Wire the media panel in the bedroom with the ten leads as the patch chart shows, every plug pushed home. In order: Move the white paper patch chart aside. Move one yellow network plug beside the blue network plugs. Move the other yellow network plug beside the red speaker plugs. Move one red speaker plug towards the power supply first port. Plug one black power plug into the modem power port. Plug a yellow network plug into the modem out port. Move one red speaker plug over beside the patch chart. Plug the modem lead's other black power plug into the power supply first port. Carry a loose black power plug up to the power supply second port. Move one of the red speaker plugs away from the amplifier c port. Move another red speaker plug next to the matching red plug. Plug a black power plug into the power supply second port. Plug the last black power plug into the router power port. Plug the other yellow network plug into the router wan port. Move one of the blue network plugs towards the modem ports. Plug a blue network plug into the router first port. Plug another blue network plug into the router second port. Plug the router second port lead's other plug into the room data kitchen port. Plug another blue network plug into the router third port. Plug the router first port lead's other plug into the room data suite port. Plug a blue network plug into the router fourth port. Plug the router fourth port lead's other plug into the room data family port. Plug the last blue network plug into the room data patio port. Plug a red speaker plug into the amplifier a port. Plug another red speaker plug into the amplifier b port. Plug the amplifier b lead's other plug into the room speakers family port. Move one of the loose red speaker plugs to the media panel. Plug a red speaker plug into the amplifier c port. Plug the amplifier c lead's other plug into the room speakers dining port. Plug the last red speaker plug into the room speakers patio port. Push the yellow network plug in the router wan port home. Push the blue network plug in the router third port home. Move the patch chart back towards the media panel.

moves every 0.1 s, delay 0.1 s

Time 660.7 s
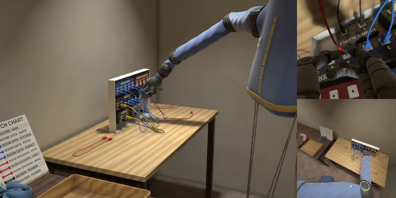C514 R495645876442576531428472436000t500473667i515500671m485475619e630519814

hold
R500500498501500498500
R499500498502501497500
R498499499
R499500500
R499500501
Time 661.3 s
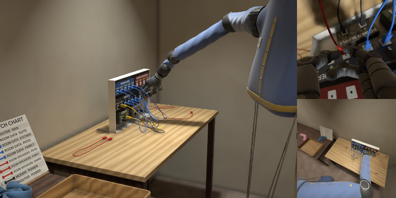C514 R494645875445577533427475436000t500473667i515500671m485475619e628519814

R498500501
hold
hold
hold
R499499499
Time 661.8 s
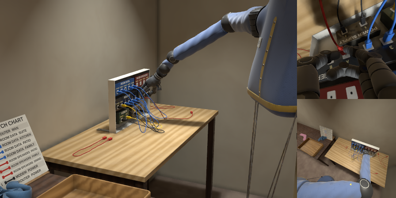C514 R493645876445577533427475436000t500473667i515500671m485475619e627519814

R497499500500499499500
R498499500502499502500
R499499499504499506500
R501500499504499508500
R501499499504500509500
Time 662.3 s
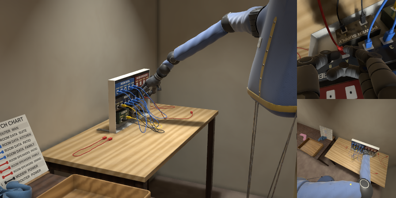C514 R492645876441573534429474435000t500473667i515500671m485475619e628519814

R501499499
hold
hold
R498499500
R496499501
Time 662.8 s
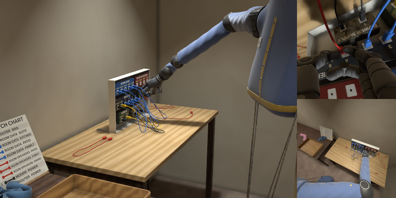C514 R493645876437569536430471434000t500473667i515500671m485475619e629519814

R496499501
R495499501
R494499502
R493499502
R493499503
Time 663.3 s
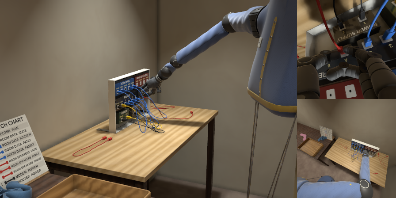C514 R491645877437569536430471434000t500473667i515500671m485475619e628520814

R492500503
R494500502
Rt500500502
Rt500503501
Rt500506499
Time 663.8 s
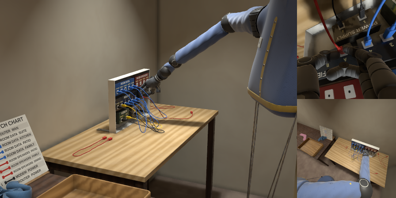C514 R490644877437569536430471434000t500471667i515499670m485475619e626520814

Rt500514495
Rt500519493
Rt500522493
R500500502
R501500501
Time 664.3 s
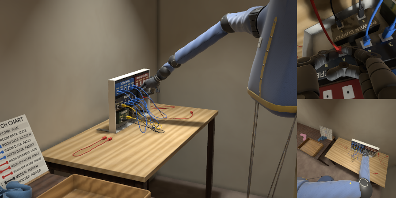C514 R489644877437569536431471434000t500470669i515497669m485475619e626520814

R502500500
R502499500
R502499500
hold
hold
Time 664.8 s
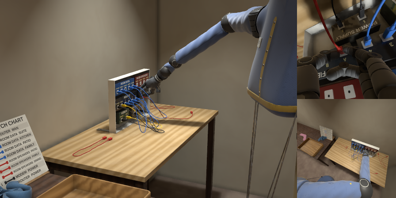C514 R490644877437568536431471434000t500472669i515499670m485475619e627520814

Rt500502500i500516509
Rt500504497i500521509
Rt500505495i500526510
Rt500503495i500517506
Rt500503495i500514506
Rt500502495i500509505
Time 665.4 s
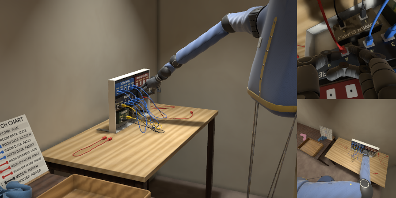C514 R491644878437569536431471434000t500476665i515514677m485475619e627520814

Rt500502497i500506505
Rt500501500i500504504
R498500499500500501500t500501502i500503503
Rt500501505i500503502
Rt500501505i500504500
Rt500501505i500504499
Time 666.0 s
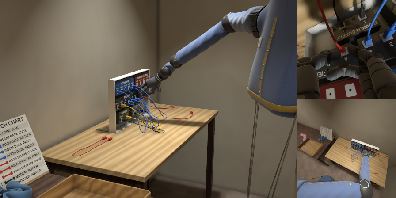C514 R491644878437568536431471434000t500475665i515511679m485475619e627520814

Rt500501504i500505498
Rt500500501i500505498
R508500494t500500498
R522498487t500499496i500503502
R539491481t500496496i500499502
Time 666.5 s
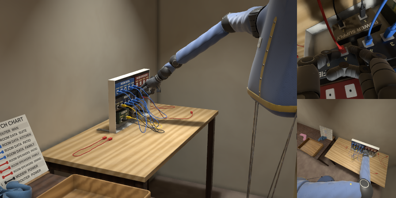C514 R492644877437568536431471434000t500474669i515515676m485475619e631519814

R550481477t500498496i500497502
R554476473t500499501e562487496
R553475469t500501503e562490493
R546479461497500500500t500501504e555490491
R539484452495501500500t500500503e544490491
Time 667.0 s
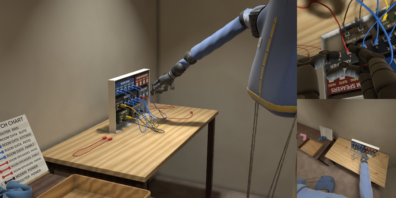C514 R517634863437568537431471434000t500472667i515513678m485475619e662511812

R527492444494502500500t500499502e532491492
R518497439492503499500t500499502e519496495
R510500436491503499500e511499497
R507502435491503499500e507501498
R502504435492504500500
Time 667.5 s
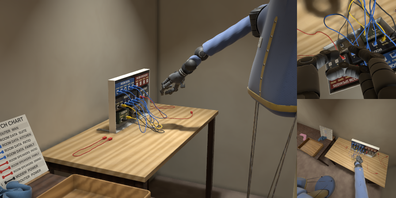C514 R528631836438572532427464441000t500471671i515513678m485475619e673508809

R497506435492506500500
R488509436493507500500
R479511439494508499500e460512509
R469514444495510499500
R463515450497511500500
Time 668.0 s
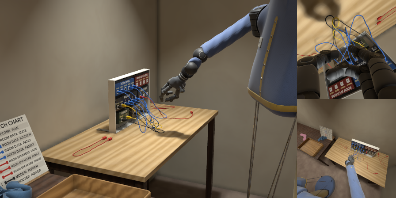C514 R525635803442576529422457455000t500471671i515513678m485475619e663511811

R461517456498511500500
R460516463499511500500
R460515468500510500500
R461514469500510499500
R462514470500510499500
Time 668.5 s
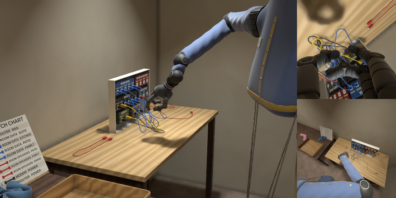C514 R504643782448577537415456472000t500471671i515513678m485475619e624520814

R461514473501511500500
R460515477501512500500
R459515479500513499500e422516473
R458516484500515499500e424516468
R455517489501516499500e427517464
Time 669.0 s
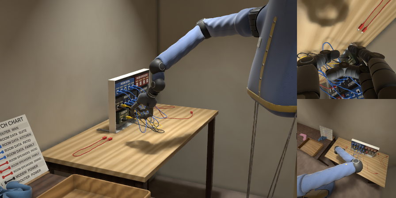C514 R483651770456577546411456490000t500471671i515513678m485475619e583529804

R454519494501518499500e431520459
R450520501501521500500e433520454
R448521506501523500500e436520450
R451522508500523500500
R456524509500523500500
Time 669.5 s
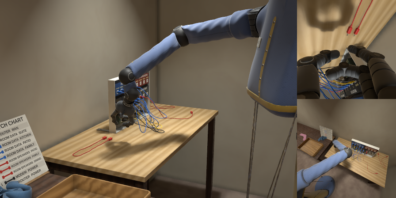C514 R455662769477577559413456523000t500471671i515513678m485475619e542541776

R467527508500522500500
R480529504500519500500
R493527502501515500500
R499521501501511500500
R501513501500507500500
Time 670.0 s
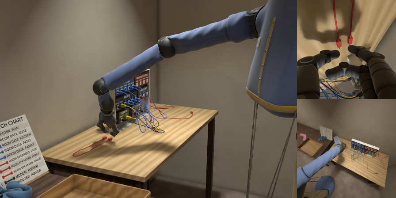C514 R442676772498577564426456551000t500471671i515513678m485475619e527554755

R502506501
hold
hold
hold
hold
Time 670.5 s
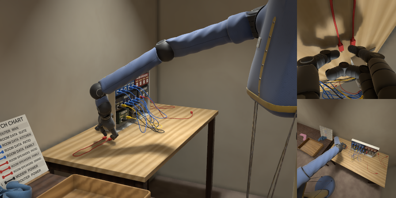C514 R442678772501577563428456554000t500471671i515513678m485475619e526555753

hold
R501499499
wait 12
R503502501500501500500
R504505502500502500500
R504508502500502500500
R503508500
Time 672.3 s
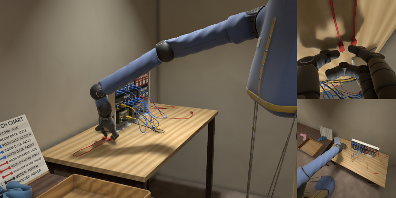C514 R443680773502577563429457555000t500471671i515513678m485475619e526556753

R503505499501501501500
R503503498
R503502499500500500500
R502503499
R501503499
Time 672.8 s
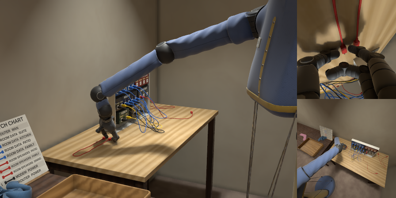C514 R444682773502577564430456556000t500471671i515513678m485475619e526558752

Rt500501499e496500495
Rt500502496
Rt500498496
Rt500497496
Rt500499500
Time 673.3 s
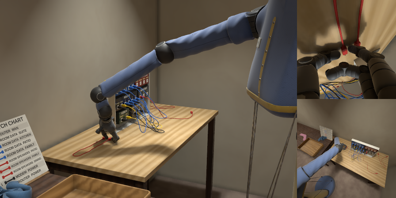C514 R444683773502577564430456556000t500472666i515513678m485475619e525558752

Rt500501503
hold
R501500499t500500503
R501501500t500501501
R502501500t500502498
Rt500503495
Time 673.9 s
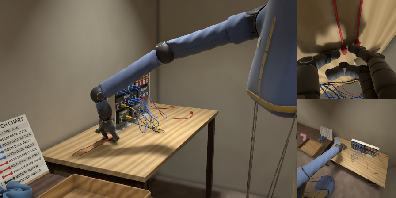C514 R444683773502577563430456556000t500473669i515513678m485475619e526558752

Rt500500496
Rt500499500
Rt500497504
hold
R501500499t500498503
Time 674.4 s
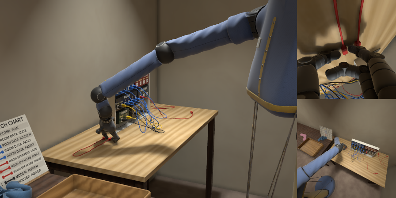C514 R444683773502577564430456556000t500473667i515513678m485475619e526558752

Rt500499501
Rt500501498
R501502500t500502496
Rt500501496
Rt500500496
Rt500499500
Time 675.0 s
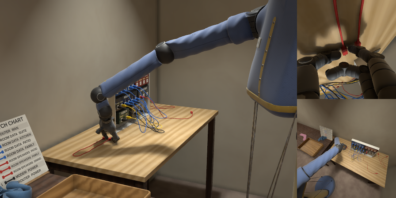C514 R444684774502577563430456556000t500475663i515513678m485475619e526558752

R502500500t500498504
Rt500498505
Rt500498504
Rt500499503
Rt500499501
R502502500500500501500t500499499
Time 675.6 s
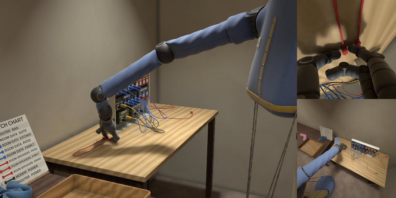C514 R444683773502577563430456556000t500475668i515513678m485475619e526558752

Rt500499497
R501501500t500499496
Rt500499496i500484491
Rt500499498i500479489
Rt500499504i500481490
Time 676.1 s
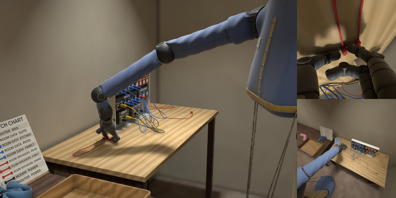C514 R444684774502577563430456556000t500474663i515507675m485475619e526558753

Rt500500506
Rt500503506
Rt500505504
Rt500507502
Rt500507498
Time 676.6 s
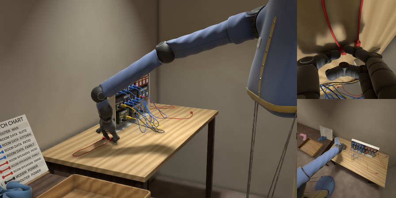C514 R444683773502578563430456556000t500474669i515502673m485475619e526558753

Rt500507495
Rt500502496
hold
R502501499500500500500
Rt500498503
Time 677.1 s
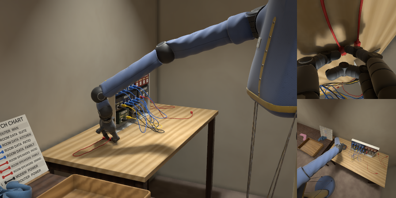C514 R444683774502578563430456556000t500474666i515503673m485475619e526558753

hold
Rt500499502
R502501499t500501500
Rt500502497
Rt500503495
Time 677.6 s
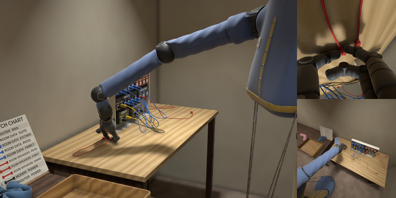C514 R444683774502578563430456556000t500473667i515502673m485475619e526558753

hold
hold
Rt500506504i500491492
Rt500511504i500487490
hold
